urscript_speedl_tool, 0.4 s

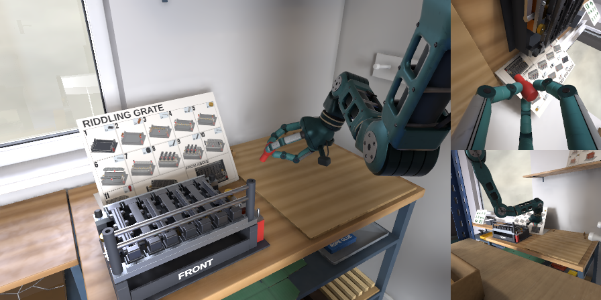R 126 384 736, -84 49 20, -48 -87 13, 24, tips 0 -15 150, 20 12 152, -19 11 153. Base. Camera 562, -1 46 89, 100 1 0

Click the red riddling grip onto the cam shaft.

speedl(in_tool([0.136, -0.003, -0.001, 0.41, 0.55, -0.69]), a=5)
rq_move(240)
set_thumb([0.000, 0.000, 0.000])
set_index([0.000, 0.000, 0.000])
set_middle([-0.002, 0.000, 0.002])
set_base([0.000, 0.000, 0.000])
